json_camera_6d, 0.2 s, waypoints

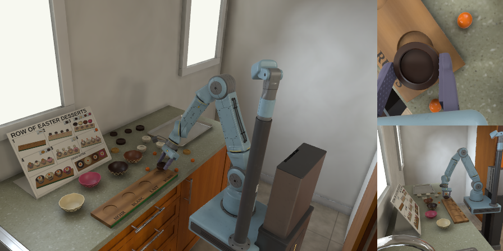R -141 179 1496, -55 83 8, -51 -41 76, 55. Base. Camera 884, 7 -90 -43
{"arm": {"position": [-0.141, 0.179, 1.496], "rotation": [-0.661, -0.374, -0.650, -0.513, -0.407, 0.756], "gripper": 0.055}, "base": [0.000, 0.000, 0.000]}

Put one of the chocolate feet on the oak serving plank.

{"arm": {"position": [-0.148, 0.195, 1.485], "rotation": [-0.662, -0.374, -0.649, -0.505, -0.417, 0.756], "gripper": 0.053}, "base": [0.000, 0.000, 0.000]}
